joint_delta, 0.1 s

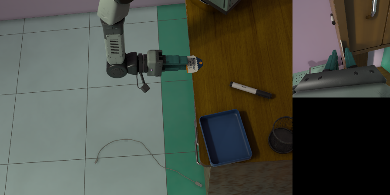R joints 4 89 3 81 40 88 99, 307 115 9, -70 70 -14, 10 -10 -99, 26. Camera 834 619 1251, -25 -37 -89, -68 73 -11

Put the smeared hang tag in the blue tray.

R495496503517505486494500
